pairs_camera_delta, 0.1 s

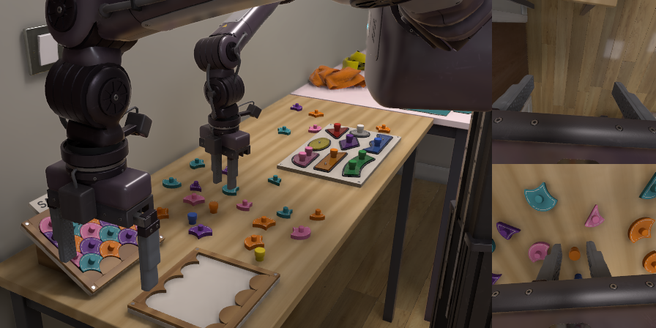R -48 37 1262, -1 92 40, 74 28 -61, 34. L -162 116 661, -1 91 40, 89 19 -41, 110. Base. Camera 609, 1 -92 -40

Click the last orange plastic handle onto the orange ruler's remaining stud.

R: position x=-19 y=+13 z=-16 rotation rx=+0.0 ry=-0.1 rz=+0.1 | L: position x=+0 y=+0 z=+0 | base forward=+0 left=+0 turn_left=+0.0
